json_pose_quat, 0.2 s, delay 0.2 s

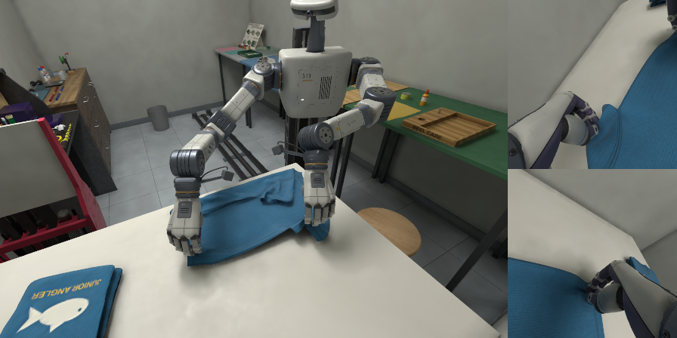R 767 -442 833, 3 -1 -100, 100 -6 3, 0, tips 14 45 122, 21 54 125, 4 53 125, -13 49 122, -27 51 109. L 706 -138 855, 3 0 -100, -100 8 -3, 0, tips 15 -43 123, 21 -56 125, 4 -55 124, -12 -51 122, -28 -54 109. Base. Camera 1169 -280 1362, -81 -1 -58, 3 100 -5
{"right": {"position": [0.767, -0.442, 0.833], "rotation": [0.011, 0.729, 0.684, 0.008], "gripper": 0.000, "thumb": [0.014, 0.045, 0.122], "index": [0.021, 0.054, 0.125], "middle": [0.004, 0.053, 0.125], "ring": [-0.013, 0.049, 0.122], "little": [-0.027, 0.051, 0.109]}, "left": {"position": [0.706, -0.138, 0.855], "rotation": [0.010, -0.677, 0.736, -0.009], "gripper": 0.000, "thumb": [0.015, -0.043, 0.123], "index": [0.021, -0.056, 0.125], "middle": [0.004, -0.055, 0.124], "ring": [-0.012, -0.051, 0.122], "little": [-0.028, -0.054, 0.109]}, "base": [0.000, 0.000, 0.000]}

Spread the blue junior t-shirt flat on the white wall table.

{"right": {"position": [0.766, -0.442, 0.834], "rotation": [0.010, 0.729, 0.684, 0.008], "thumb": [0.016, 0.050, 0.120], "index": [0.020, 0.049, 0.123], "middle": [0.004, 0.052, 0.125]}, "left": {"position": [0.704, -0.140, 0.859], "rotation": [0.010, -0.676, 0.736, -0.008], "thumb": [0.016, -0.047, 0.121], "index": [0.021, -0.053, 0.123], "middle": [0.004, -0.054, 0.124], "little": [-0.027, -0.055, 0.109]}}
